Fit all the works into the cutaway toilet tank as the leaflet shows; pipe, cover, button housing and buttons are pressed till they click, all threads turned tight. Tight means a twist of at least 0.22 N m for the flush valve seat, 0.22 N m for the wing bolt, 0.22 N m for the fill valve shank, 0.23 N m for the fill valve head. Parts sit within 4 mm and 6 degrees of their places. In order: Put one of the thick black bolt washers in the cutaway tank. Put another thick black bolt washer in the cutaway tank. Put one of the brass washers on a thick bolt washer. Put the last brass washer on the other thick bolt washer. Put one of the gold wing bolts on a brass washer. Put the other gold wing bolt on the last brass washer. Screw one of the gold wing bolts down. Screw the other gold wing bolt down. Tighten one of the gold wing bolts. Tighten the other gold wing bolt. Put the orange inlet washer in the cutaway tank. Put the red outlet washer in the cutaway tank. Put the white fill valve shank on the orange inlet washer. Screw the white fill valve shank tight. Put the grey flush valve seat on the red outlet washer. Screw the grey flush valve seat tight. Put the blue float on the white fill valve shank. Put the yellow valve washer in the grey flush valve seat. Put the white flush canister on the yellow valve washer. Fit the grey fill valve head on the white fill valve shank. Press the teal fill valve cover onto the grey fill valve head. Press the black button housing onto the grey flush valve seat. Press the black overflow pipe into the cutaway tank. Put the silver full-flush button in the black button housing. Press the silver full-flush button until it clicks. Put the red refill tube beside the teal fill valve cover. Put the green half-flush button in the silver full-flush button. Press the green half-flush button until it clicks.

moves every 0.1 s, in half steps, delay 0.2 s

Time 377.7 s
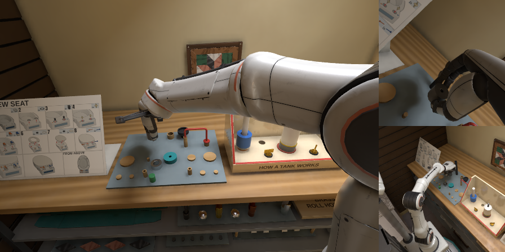C534 R461601401490596524462473589036t521537676i534595678m509595677r486560579l469559572e549523278

R597448480498494500500
R597446482498496498500
R597444484498496498500
R593442486498494498500t503519496r499501500
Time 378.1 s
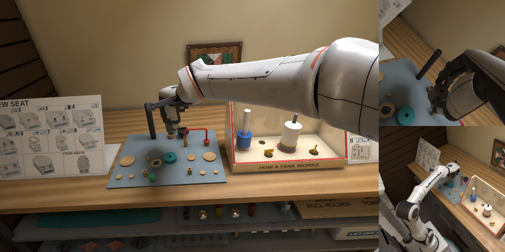C534 R482590396489596524459474587036t521537676i534595678m509595677r486560579l469559572e558523264

R595442486498494498500
R597442486498496498500
R597446488500496498500
R598450492500496498500
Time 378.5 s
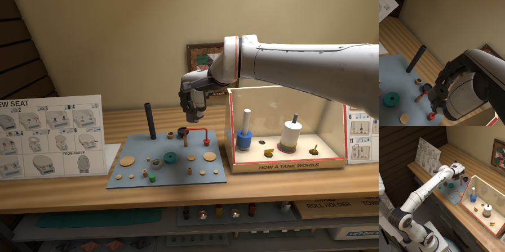C534 R503577393488597523456474586036t522538677i534595678m509595677r485561580l469559572e559524252

R604454495498496498500
R606462501498496498500
R605482513498496498500
R602508526
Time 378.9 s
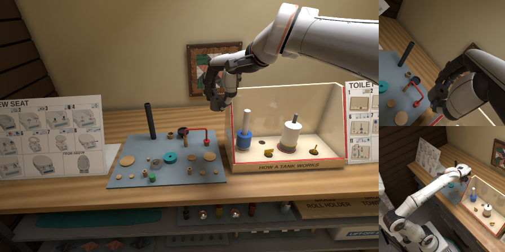C534 R524566391487597523453474584036t522538677i534595678m509595677r485561580l469559572e554525249

R587528531
R558542527
R530538520
R511522509
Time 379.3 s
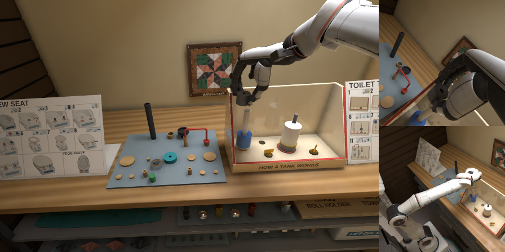C534 R544568396487597522452475584036t522538677i534595678m509595677r485561580l469559572e551523257

hold
hold
hold
hold
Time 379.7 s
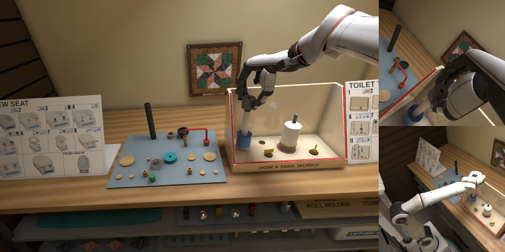C534 R546572398488597521452475584036t522538677i534595678m509595677r485561580l469559572e552523258

hold
R498502498
hold
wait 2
R500504500
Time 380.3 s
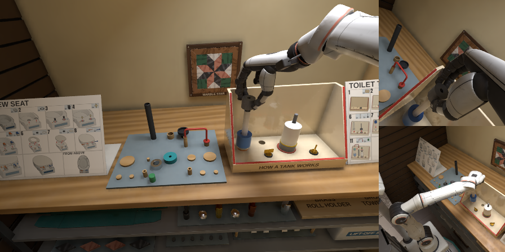C534 R546572398488597522452475584036t522538677i534595678m509595677r485561580l469559572e552523258

R500508500
R500512500
R498512500
R498512500
R500510500
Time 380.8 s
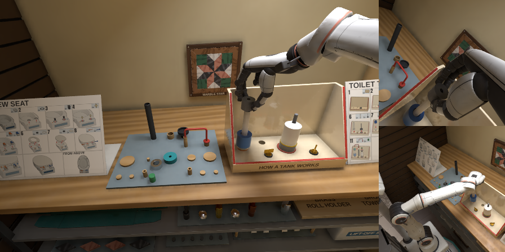C534 R545574398488597522452475584036t522538677i534595678m509595677r485561580l469559572e552523258

R502510500
R502510500
R500510498
R500512498
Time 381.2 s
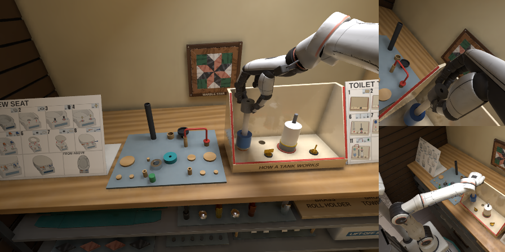C534 R546576398488597522452475584036t522538677i534595678m509595677r485561580l469559572e552523258

R500514500
R498512502
R498510500
R500510500
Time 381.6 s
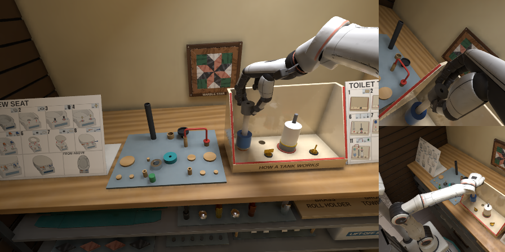C534 R546578398488597521452475584036t522537677i534595678m509595677r485561580l469559572e552523258

R500512500
R500512500
R498510500
R500502500
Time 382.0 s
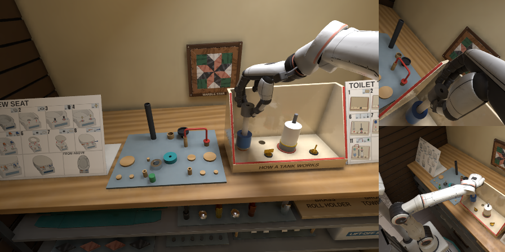C534 R546580398488597521452475584036t521537677i534595678m509595677r485561580l469559572e552523258

hold
R498502500
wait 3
R496502498500518500500
R496504498500538500500
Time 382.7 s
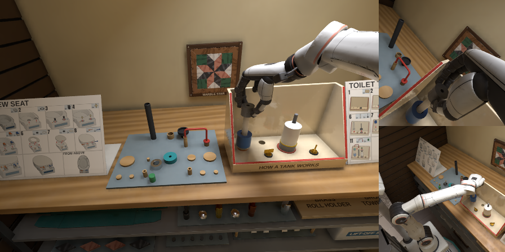C534 R546580398488597521452476584036t521537677i534595678m509595677r485561580l469559572e552523258

R496504498502544500500
R496502498502540500500
R496504498502536500500
R496504498502536500500
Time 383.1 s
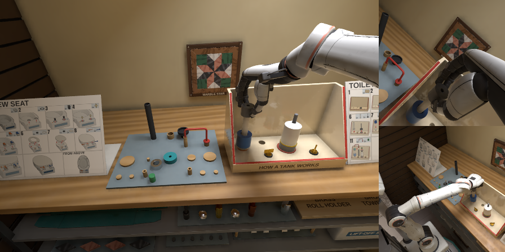C534 R546580398494597523474476593036t521538677i534595678m509595677r485561580l469559572e553525250

R496504498500534498500t504519495
R496502498500534498500
R496504500500536498500
R496504500500538500500
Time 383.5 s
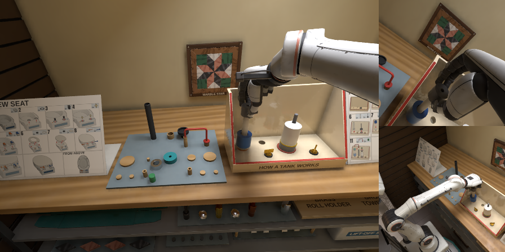C534 R545579398500597524499476597036t521538676i534595678m509596677r485561580l469559572e556526247

R496504500500540500500
R494504500500544498500
R494504502500550498500
R496504502500554498500
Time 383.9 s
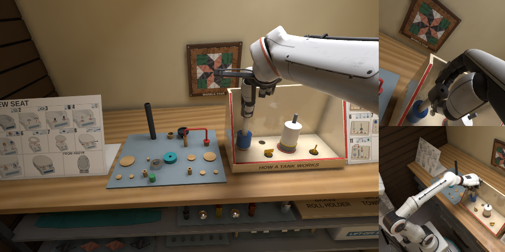C534 R545579398506597524527475593036t521539676i534596678m509596678r485561580l469559572e560525250

R496504502500554498500
R496504504500554498500
R496504504498552498500
R496504502498542498500
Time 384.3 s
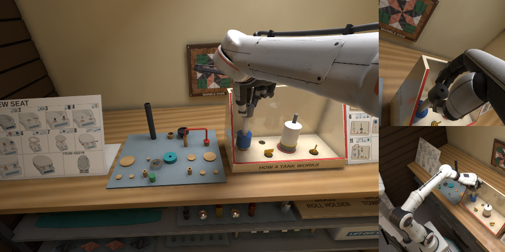C534 R545579398515597520560475575036t522539676i534596678m509596678r485561580l469559572e558523263

R498504502498530498500t506518495m499490497
R500502502498522498500
R500502502500520498500
R500504500500520500500
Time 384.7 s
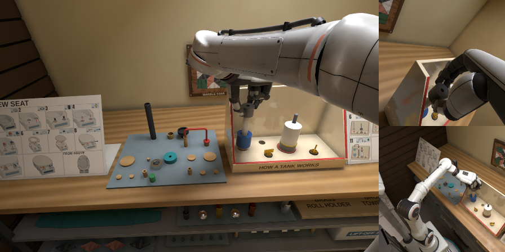C534 R544579398521597515579475556035t520539676i534596678m509596678r485561580l469559572e553522274

R500504500500520500500
R500502500500514500500
hold
hold
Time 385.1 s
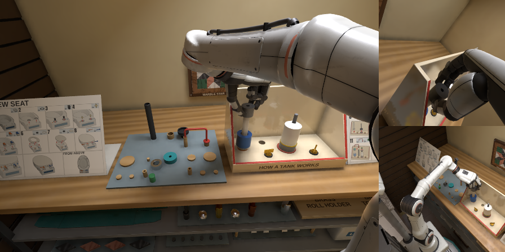C534 R544579398523597512585474545035t520539676i534596678m509596678r485561580l469559572e550523279

Rt506514497i498492498m500492497
R502502500500500500500t502505499i499497499m500497499
R502502498500484502500t500499500i500501500m500501500l500500501
R502502498502466502500t500499500l500500501
R504502496502446502500t500499500i500502500m500502500l501500500
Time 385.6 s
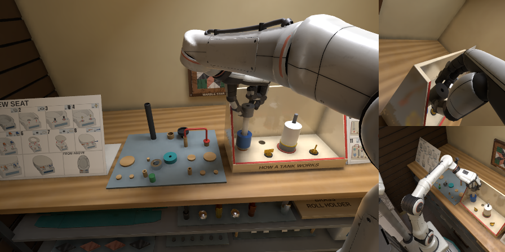C534 R544579398522597513584475549037t520538676i534597678m509596678r485561580l469559572e551523277

R504502496500432502500t500498500i500502500m500502500l501500499
R505500494502428502500m500502500
R506500496502430502500m500501500
R504500496502440502500t501504500i500495500m500495500r501496514l501496513
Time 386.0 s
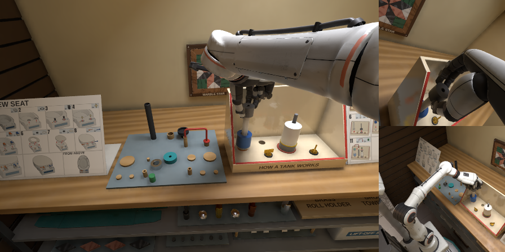C534 R545580398514597520554476581042t521535676i534599678m509599678r485561580l469559572e559523259

R504498498504460502500
R504498500504476502500i500495500m500495500
R502500500502486502500i499498499m500498499l501500502
Rt500512497i499494498m500495497r500501498l501501497
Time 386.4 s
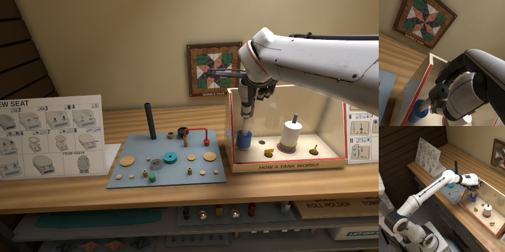C534 R545580398506597524524475594038t522537677i534596678m509596678r486557593l470555585e559525249

Rt501521494i499490497m500491496r500500496
Rt501523493i499489497m500490496r500500496l501501496
R500498500t501522494i498488497m500489497r500500496l501501496
Rr500500496
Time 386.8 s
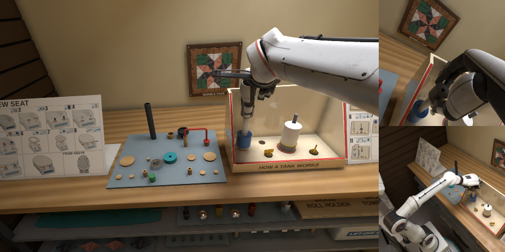C534 R545580398505597524522476594035t522539676i534595678m508595677r486557590l470556581e559525249

Rr500501496l500501497
Rt500522494r499501496l500500497
Rm500490496r499501496l500501497
hold
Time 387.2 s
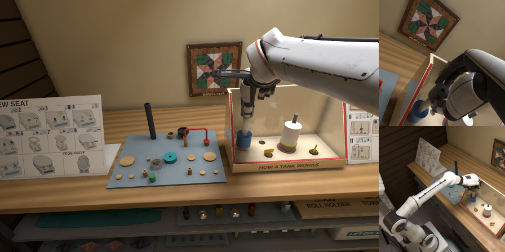C534 R545580398505597524522475594035t522538676i533595678m508595678r486558585l470557577e559525249

R500496500r500501497l500501497
hold
hold
R498496498502506500500r499502498l500501499
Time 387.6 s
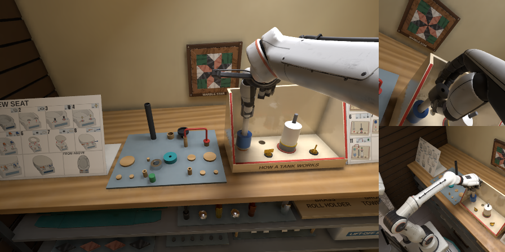C534 R545580398505597524522476594035t522538676i533595678m508595678r486558581l469559574e559525249

R498496498502516498500
R498496500502520498500
R498496500502520500500
R500496500500520500500
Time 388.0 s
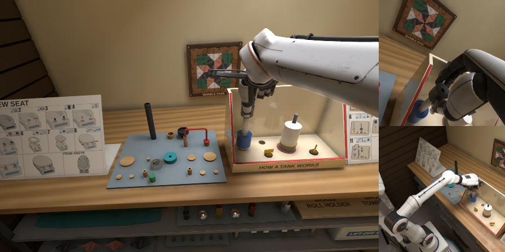C534 R545580398508597524531475592035t519538676i533594678m509595678r485560580l469560573e560525250

R500496500500520498500
R500496500500520498500t507522495i499491498r500501500
R502496500502520500500
R502496498502516500500
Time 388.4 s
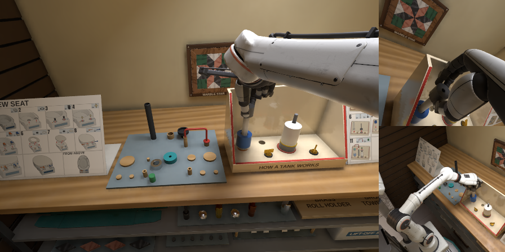C534 R544580398511597522544475586034t516539676i534593678m509596678r485560580l469560573e560524255

R502498498500510500500t509523494
R502498500500508498500
R502498500500508500500
R500498500500508500500
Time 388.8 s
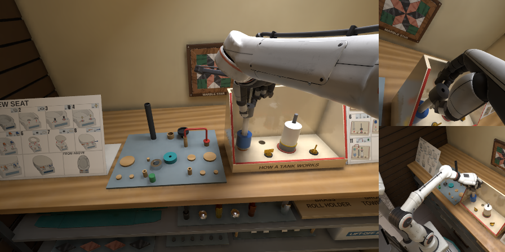C534 R545580398513597522551475582034t517538676i535593678m509596678r486561580l469560573e559523257

R500498500500508500500t510523494
R500498500500508500500
R502498500502510500500t512523494m499488496
R502498500502510500500
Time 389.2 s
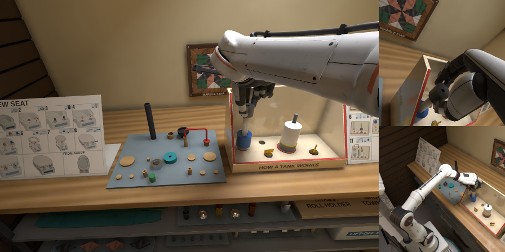C534 R544580398514597521554475580034t516539676i535593678m509596678r486561580l469560573e559523259

R500498500500508500500
R500498500500508500500t513524494i497491497
R500498500500510500500
R500498500500510500500t514524493
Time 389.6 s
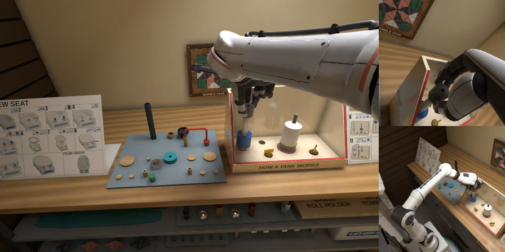C534 R545580398515597520558475577034t516538676i535593678m509595678r486561580l469560573e559523261

R500502500500498500500
R502502498
Rt506522494
hold
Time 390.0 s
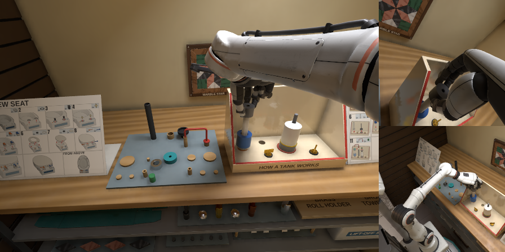C534 R544580398515597520558475578033t524539676i534593678m508596678r486561580l469560573e559523261

hold
R504502498502508500500
R504502498502512502500
hold
Rt504522494
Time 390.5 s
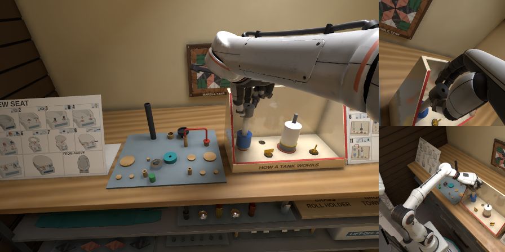C534 R544580398515597520560474576033t523539676i534593678m508596678r486561580l469560573e558523262

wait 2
R502502500500500500500
hold
R502502498
hold
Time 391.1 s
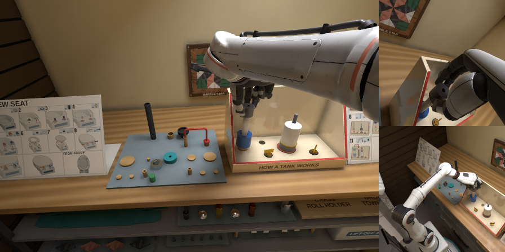C534 R544580398515597520560475576033t523539676i534593677m508596678r486561580l469560573e558523262

R502502500500500500500
Rt503522494
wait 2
Rt502515496i499494498m500491497
Rt501504499i500498499m500497499
Rt500499500i500501500m500501500
Rt500499500i500502500m500501500
Rt500499500i500502500m500502500
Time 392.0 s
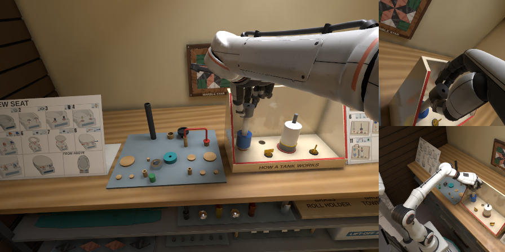C534 R544580398515597520560475576037t522537676i534595677m508597678r486561580l469560573e558523262

Rt500498500i500502500m500502500r501500500l499500500
Ri500502500m500503500
Rm500502500
R500498500t500499500i500501500r499499502l502499503
R502480498502504500500t500499500i500502500r499498506l501499504
R502464496r499498505l502497507
R495458492500502500500t499499501i500502501r500498509l500499505
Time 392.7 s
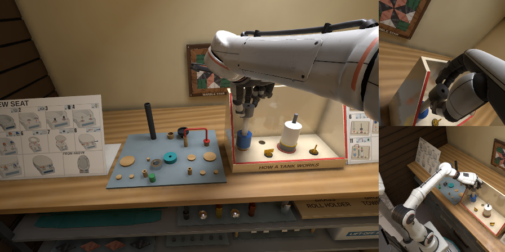C534 R545578398516597521561474575042t522535676i534598677m508600678r486559582l469559575e558523262

R483462485t499495501i500504501m501503500l502497505
R456468472t499491500i500509500m501508499r500499506l501498504
R432480457m500507500l501499504
R416496455498494500500t500495500r500500502
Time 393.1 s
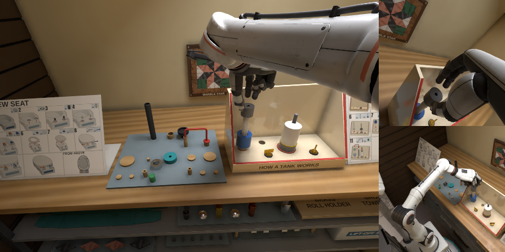C534 R540569395516597521562474574052t521530677i534603678m509604678r486557592l470555582e559523261

R411514461494488502500m500501500
R410534473490482503500
R412550485490476503500
R417562495488472505500
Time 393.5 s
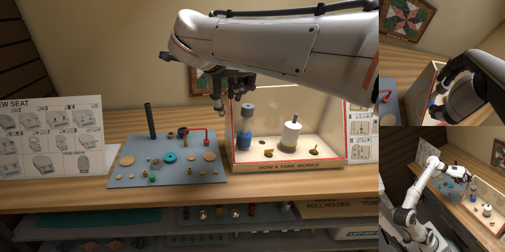C534 R521571387514597520556476579062t521525677i534608678m509608678r486557594l470555584e561523263

R422570502489470507500
R426574508489470507500
R429576510489468507500
R431576512491468507500
